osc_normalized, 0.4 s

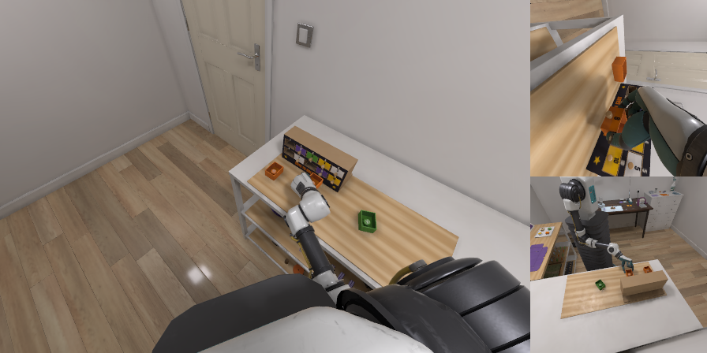R 467 -340 70, 35 -67 -65, 89 45 1, 30, tips 15 16 124, 15 77 125, 7 45 63, -10 42 56, -22 41 51. Base. Camera 62 -27 745, 59 -19 -78, -31 -95 0

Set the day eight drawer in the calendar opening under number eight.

[0.337, 0.022, 0.012, 0.106, 0.086, 0.042, 0.69, 0.000, 0.000, 0.000, 0.000, 0.000, 0.000, 0.000, 0.000, 0.000, 0.000, 0.000, 0.000, 0.000, 0.000, 0.000, 0.000, 0.000, 0.000]
